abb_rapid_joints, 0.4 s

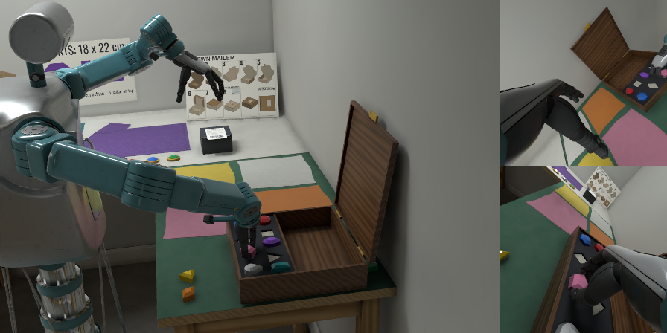R joints 92 49 -117 86 124 -33 -54, 503 -219 81, 0 0 -100, 38 93 0, 29, tips 16 24 124, 22 67 126, 4 69 125. L joints 99 37 -62 115 73 -98 58, 460 119 395, 0 0 -100, -97 24 0, 96, tips 15 12 123, 21 -106 124, 4 -106 125. Torso joints 370. Base. Camera 233 -1500 899, 20 89 -41, 97 -24 -5
T_ROB_R: MoveAbsJ [92.4,48.7,-116.7,86.5,124.0,-32.8,-53.9], vmax, fine, tool0;
T_ROB_R: g_MoveTo 29.1;
T_ROB_R: Set_thumb [16.1,24.0,124.5];
T_ROB_R: Set_index [21.9,67.4,126.2];
T_ROB_R: Set_middle [4.4,68.7,124.9];
T_ROB_L: MoveAbsJ [99.1,37.1,-62.3,115.1,72.7,-98.3,58.2], vmax, fine, tool0;
T_ROB_L: g_MoveTo 96.0;
T_ROB_L: Set_thumb [15.2,12.0,123.1];
T_ROB_L: Set_index [21.2,-105.7,124.2];
T_ROB_L: Set_middle [4.1,-106.2,125.3];
Set_torso [369.8];
Set_base [0.0,0.0,0.0];

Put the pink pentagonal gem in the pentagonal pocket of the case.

T_ROB_R: MoveAbsJ [92.1,48.6,-116.6,86.3,124.0,-32.6,-54.0], vmax, fine, tool0;
T_ROB_R: g_MoveTo 15.3;
T_ROB_R: Set_thumb [15.4,24.0,124.5];
T_ROB_R: Set_index [21.9,66.5,126.2];
T_ROB_R: Set_middle [4.4,67.6,124.9];
Set_base [-0.1,0.1,0.0];
